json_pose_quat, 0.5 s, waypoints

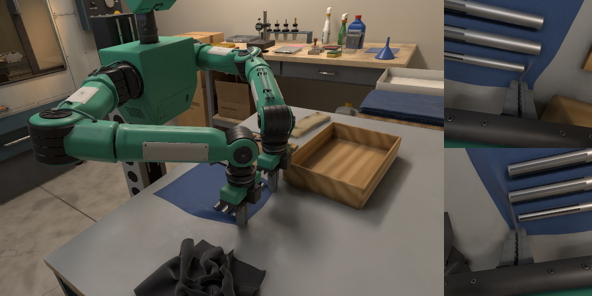R 614 -392 14, -1 -1 -100, 11 99 -1, 2. L 635 -230 14, 0 0 -100, 11 99 0, 3. Base. Camera 858 -877 514, -45 76 -48, 87 48 -6
{"right": {"position": [0.614, -0.392, 0.014], "rotation": [0.003, -0.056, -0.998, 0.003], "gripper": 0.002}, "left": {"position": [0.635, -0.230, 0.014], "rotation": [0.001, -0.053, -0.999, 0.001], "gripper": 0.003}, "base": [0.000, 0.000, 0.000]}

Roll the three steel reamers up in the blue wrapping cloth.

{"right": {"position": [0.614, -0.392, 0.010], "rotation": [0.004, -0.056, -0.998, 0.003]}, "left": {"position": [0.635, -0.230, 0.010], "rotation": [0.001, -0.053, -0.999, 0.002], "gripper": 0.004}}
